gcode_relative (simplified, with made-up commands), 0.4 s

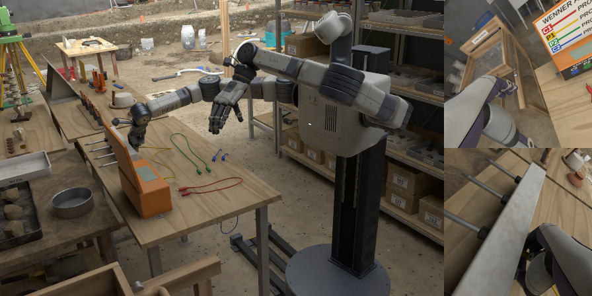R 546 -697 826, 14 8 -99, -23 -97 -11, 0, tips 15 43 100, 19 53 110, 7 47 63, -10 42 57, -22 41 51. L 489 -96 1109, 0 0 -100, -100 0 0, 96, tips 15 12 123, 21 -106 124, 4 -106 125, -13 -107 122, -28 -104 102. Base. Camera 1257 888 1600, -55 -73 -42, -78 63 -7

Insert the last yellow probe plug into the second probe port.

T1 G91 G1 X-8.9 Y-5.8 Z0.4 A-0.3 B0.9 C-0.9 S0.0
M100 (base) 0.1 0.1 0.1
